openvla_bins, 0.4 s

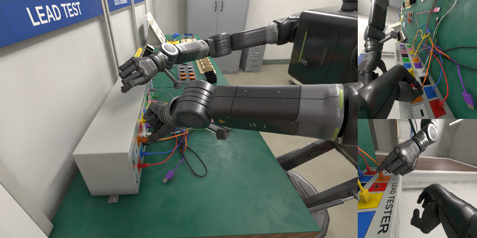R -166 -77 530, -80 59 -11, 22 12 -97, 6, tips 17 31 106, 18 62 108, 6 43 74, -10 40 66, -21 39 59. L -78 52 522, -62 66 43, 3 56 -83, 0, tips 16 -39 125, 18 -49 125, 7 -45 63, -10 -43 56, -22 -42 51. Base. Camera 431, -2 -83 -56

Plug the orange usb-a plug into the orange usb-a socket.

128 128 128 128 128 128 16 128 128 128 128 128 128 128 128 128 128 128 128 128 128 128 132 130 127 128 128 128 0 128 130 129 127 125 130 128 128 129 128 128 129 128 128 128 128 128 128
